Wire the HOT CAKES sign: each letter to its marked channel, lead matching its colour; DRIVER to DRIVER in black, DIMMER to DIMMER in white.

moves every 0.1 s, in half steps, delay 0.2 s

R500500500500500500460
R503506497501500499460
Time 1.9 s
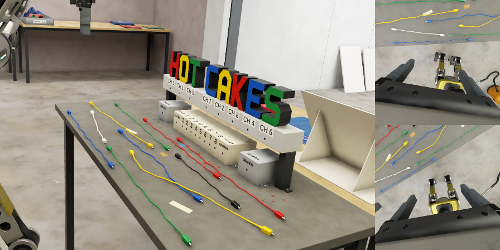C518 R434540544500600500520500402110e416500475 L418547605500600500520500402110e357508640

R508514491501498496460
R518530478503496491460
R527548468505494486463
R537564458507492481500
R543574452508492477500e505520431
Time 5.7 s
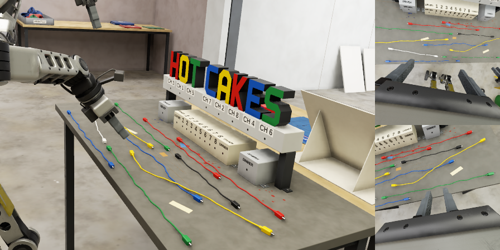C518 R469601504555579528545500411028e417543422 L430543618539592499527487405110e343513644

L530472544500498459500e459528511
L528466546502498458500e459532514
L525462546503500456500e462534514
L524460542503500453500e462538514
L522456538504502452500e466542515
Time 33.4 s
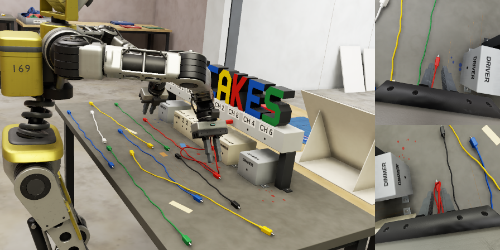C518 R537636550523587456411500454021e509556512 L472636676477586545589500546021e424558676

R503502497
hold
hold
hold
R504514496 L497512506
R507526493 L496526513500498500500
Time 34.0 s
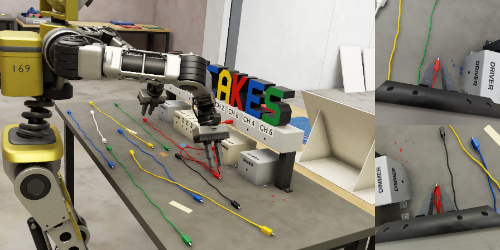C518 R538638547523587455411500454021e509556510 L471638677477586545589500546021e423559676

R504532493500498500500e499508504 L496532510
R501528499e499508510 L497528503
R500518500e499510504 L500520500
R500512500 L500512500
L500506500
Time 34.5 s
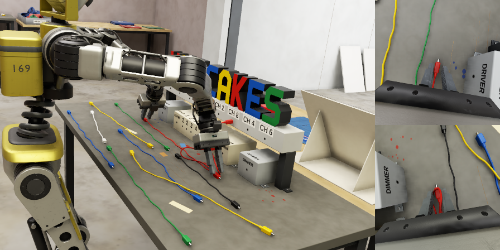C518 R539643546523587456411500453021e509559511 L470643679476586545588500547021e423561676

R500504500
hold
R500504500500500500479 L500500500500500500479
hold
hold
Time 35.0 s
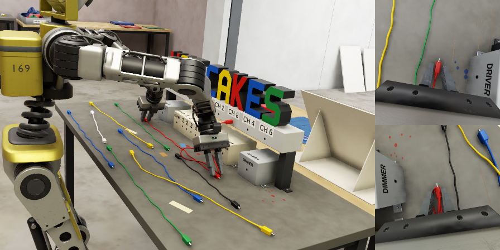C518 R539645546524587456411500453021e509560511 L470645679477586545588500547021e424562676

hold
hold
hold
R497496500 L503490500500502500500
R496484504 L504480498500506500500
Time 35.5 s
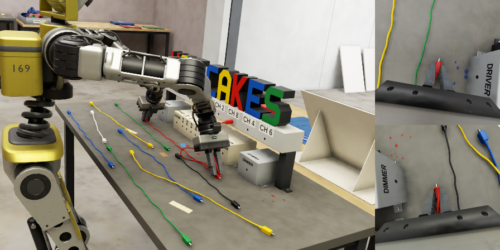C518 R539644546524586456411501454012e509560512 L470645679477586545588500547012e423562676

R493464510500498500500 L504466496500512500500
R488450519500494500500 L505454494499518501500
R480444527500484500500 L508446497500524500500
R470444538500476500500 L507446501500530500500
R463448548500468500500 L509450505500534500500
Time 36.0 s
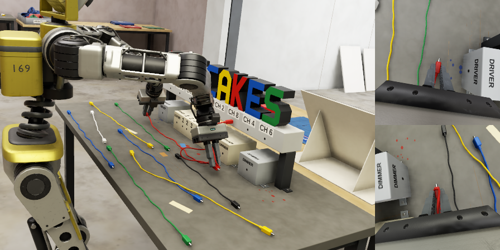C518 R537636549525587457413500450012e509556511 L471637678481587547593500537012e421559677

R459452555500464500500 L509454508500536500500
R459456555499462501500 L510456510500536500500
R459460555499462501500 L509458511500536500500e466476509
R462468560500462500500 L507466510500536500500e468478508
R469474565500462500500 L509474508500536500500
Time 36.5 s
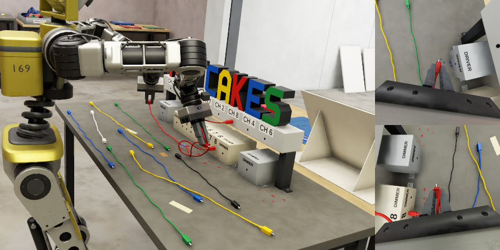C518 R526622564538586468436500423012e508546516 L474623680499586550600500502012e412551680

R475484567500462500500 L509482508500536500500
R479488568501460501500 L509486508500538500500
R481492570501460501500 L509492508500538500500
R478492573500460500500 L509492508500536500500
R470492576501458499500 L506490508500536500500
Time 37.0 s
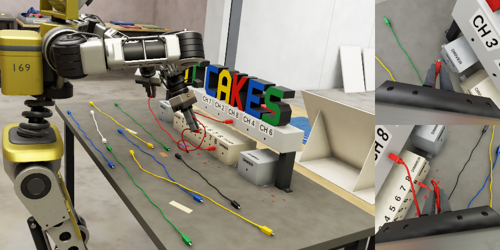C518 R520618581547587483466500406012e506543525 L476618682516587547595500467012e403549682

R463492580503456500500 L504490507500536500500
R450496585503454500500 L503488508499536499500
R435502595501450499500 L500484511499536499500
R419516603501446499500 L497482511499538499500
R490494505499500499500 L490500505499500499500 B500500500
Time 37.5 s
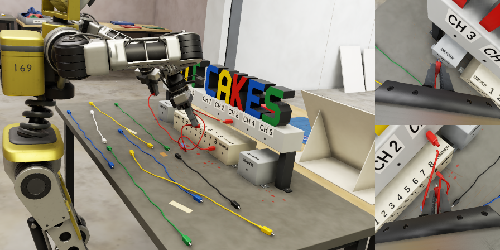C518 R522620595549587497494500400012e504545531 L480615684531587539578501438012e394549683

R490484493499508499500
L492506503
hold
hold
L497500500
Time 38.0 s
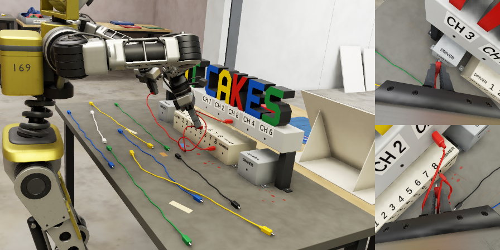C518 R524620594549587496493499400012e504545530 L479615684531587539578500438012e394549683

R471494519
R474496516500496497500 L494502503500498500500
R473498511500502497500 L492502503500494500500
R476500499499510499500 L493506502500490500500
R480504486499518499500 L493510499501484499500
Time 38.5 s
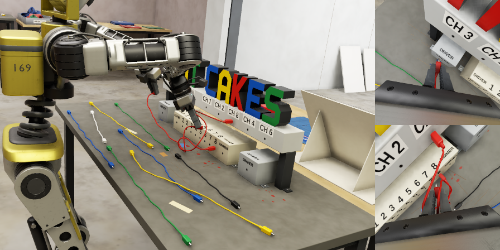C518 R524621594549587495490500401012e505545530 L479615684530587540579500439012e395549683

R485506478500526497500 L491512497501480499500
R491510469500532497500 L491514495499476499500
R496512460499536499500 L491514495499474499500
R503514456499538499500 L490516493500472500500
R509516453501540499500 L491516492500472500500
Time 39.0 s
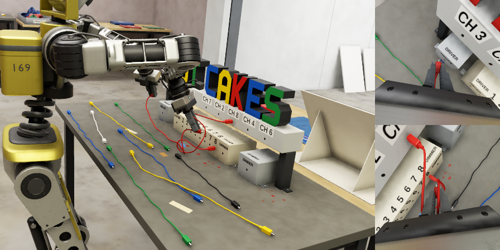C518 R522623587547587482465500406012e505547530 L477618683523587545590499456012e399550683

R509520453501540499500 L494516492500472500500
R510522454500538500500 L493516493500472500500
R510526457500538500500 L490516493500472500500
R510530457500538500500 L490514493500472500500
R511532456500536500500 L491516492500472500500
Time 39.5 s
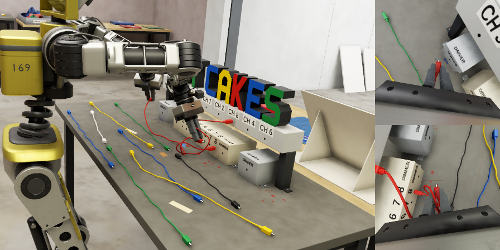C518 R524627575540586469437500422012e506550527 L475622681511586549598499478012e405551682

R511532456500536500500 L491516492500472500500e525502496
R510532460500534500500 L491516492500472500500e525500494
R508532469500528500500 L491514492500474500500
R506532476500520500500 L491516495499474501500
R504530487500512500500 L493512493499478501500
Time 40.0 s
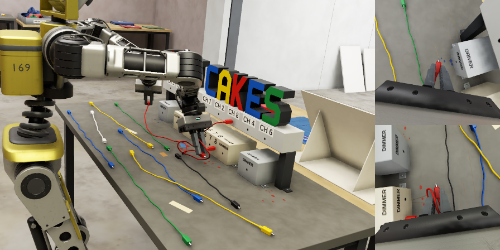C518 R527636564527586458415501447012e507556523 L472626679499586550600499504012e412552680

R503526494 L494510495500482500500
R500520500 L496506496500488500500
R500512500 L499504499500494500500
hold
R500502500 L500500500500498500500
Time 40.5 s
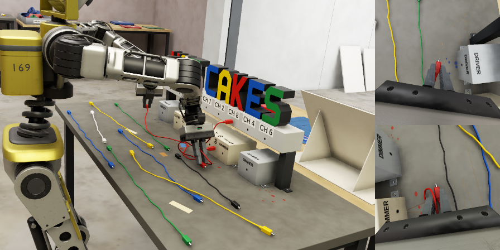C518 R528643562524586456412501453012e506562523 L471629678489587549598500521012e416554679

hold
hold
hold
R500504500
R500508500500500500514
hold
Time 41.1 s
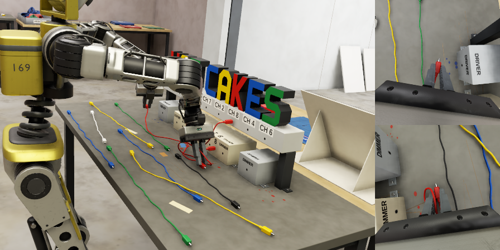C518 R528644562524586456412501453012e506562523 L471629678489587549598500522012e416554679

hold
R500500500
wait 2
R500492500
R500484500
R500468500
R500456500
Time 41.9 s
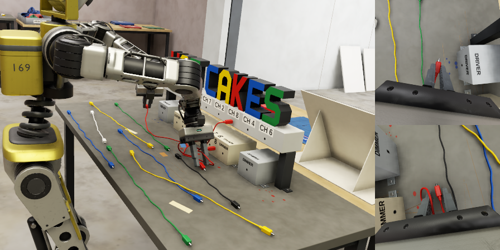C518 R528643562524586456412501453026e506561523 L471629678489587549598500522012e416554679

R496442502 L497498506
R489434500 L492494514
R482426502 L485488527501498499500
R473422502 L481482537
R469428504 L476478549500498500500
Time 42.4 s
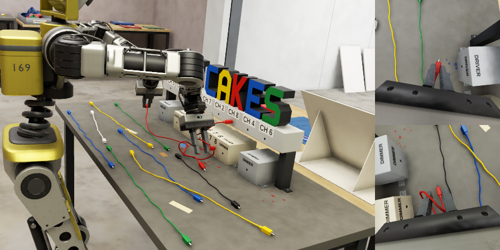C518 R526629562524586456412501453026e508552520 L470628680489587549598500522012e413554680

R469438504 L472474556500496500500
R477456503 L469474559500496500500
R486472500 L469474559500496500500
R493488502 L472474559
R497496500 L472474559501496501500
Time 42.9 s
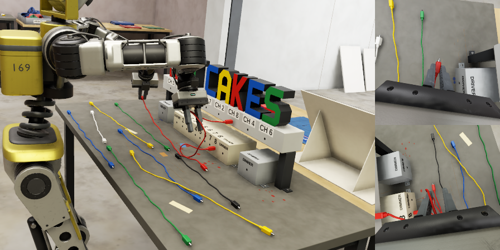C518 R519613563524586456412501453026e508544518 L462622694488587549597499525012e401552682

L469474559
L469472559500496500500
L469474559
L470474557500498500500
L475476553500498500500
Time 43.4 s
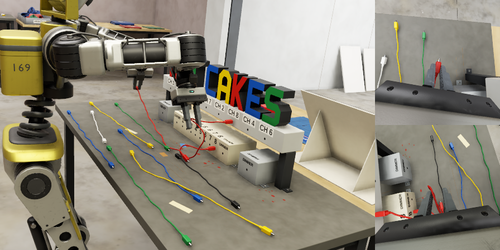C518 R518612563524586456412501453026e508544518 L455615710486587548596499528012e391551683

L479480543500496500500
L485486530
L491492519
L496496510
hold
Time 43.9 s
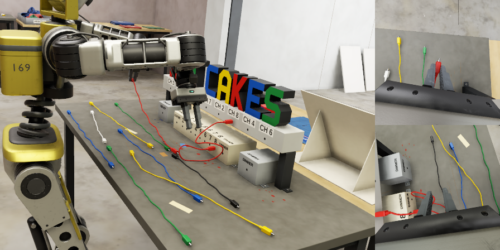C518 R518612563524586456412501453026e508544518 L449610721485587548595500530012e387550683

hold
hold
hold
L500500500
hold
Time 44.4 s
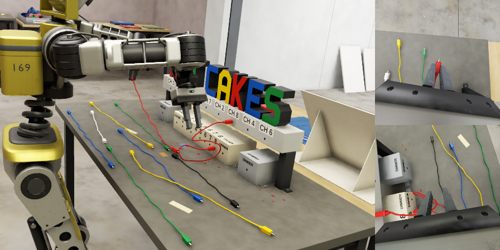C518 R518612563524586456412501453026e508544518 L449610722485587548595500530012e387550683

R500500500500500500492
R496504507
R492510517500496500500
R481520534500490500500
R469528553500486500500
R460534572500482500500
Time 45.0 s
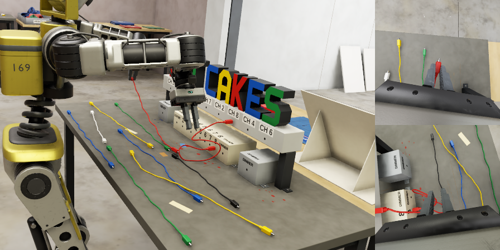C518 R517613565525586456413501452018e507545520 L449610722485587548595500530012e387550683

R454536583500478500500
R452540586500476500500
R451544583500476500500
R460550569501480501500
R473556552501484501500
